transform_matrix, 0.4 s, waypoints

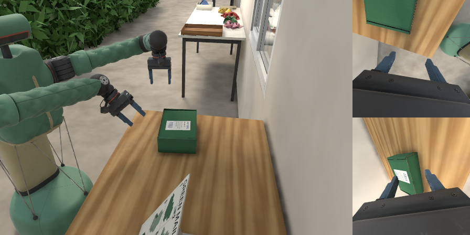R 722 138 158, 58 33 -74, -65 -36 -67, 70. L 654 409 212, 3 0 -100, -87 -49 -2, 80. Base. Camera 1381 -554 753, -46 71 -53, 84 55 0
right matrix: 0.488 -0.649 0.584 0.722 -0.873 -0.361 0.328 0.138 -0.002 -0.670 -0.743 0.158; gripper: 0.070
left matrix: 0.488 -0.872 0.028 0.654 -0.873 -0.488 0.001 0.409 0.013 -0.024 -1.000 0.212; gripper: 0.080
base: 0.000 0.000 0.000

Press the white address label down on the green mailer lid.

right matrix: 0.488 -0.649 0.584 0.724 -0.873 -0.361 0.328 0.136 -0.002 -0.669 -0.743 0.157
left matrix: 0.487 -0.873 0.019 0.656 -0.873 -0.487 0.004 0.408 0.006 -0.018 -1.000 0.211
base: 0.000 0.000 0.001
